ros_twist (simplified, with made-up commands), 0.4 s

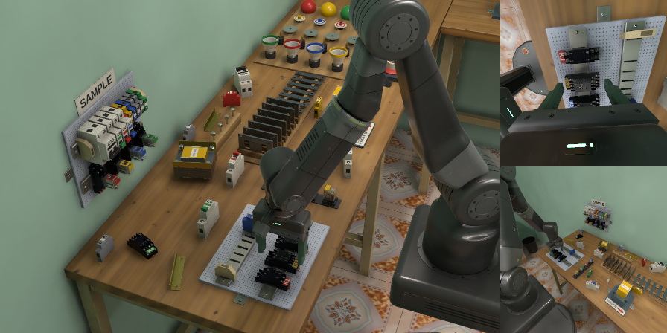R 403 146 50, 0 0 -100, 100 -2 0, 79. Base. Camera 62 1037 1058, 32 -71 -63, -92 -39 -3

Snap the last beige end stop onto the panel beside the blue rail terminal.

twist: {linear: {x: 0.016, y: -0.109, z: 0.204}, angular: {x: 0.00, y: 0.00, z: 0.02}}
gripper: {position: 0.060}
cmd_vel: {linear: {x: 0.000, y: 0.000}, angular: {z: 0.000}}
